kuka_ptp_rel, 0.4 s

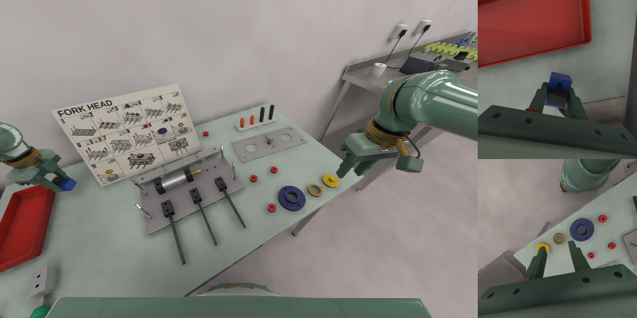R joints 91 67 -81 123 130 -117 86, 390 -298 210, 0 0 -100, -15 99 0, 43. L joints 75 69 -86 52 119 -90 -77, 440 635 68, -2 1 -100, 100 6 -2, 35. Torso joints 370. Base. Head 0 49. Camera 133 1 554, 66 0 -75, 0 -100 0

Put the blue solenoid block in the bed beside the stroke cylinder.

L: PTP_REL {A1 0.07, A2 -0.28, A3 0.03, A4 -0.27, A5 -0.02, A6 -0.11, A7 0.06}
L: GRIP(0.0)
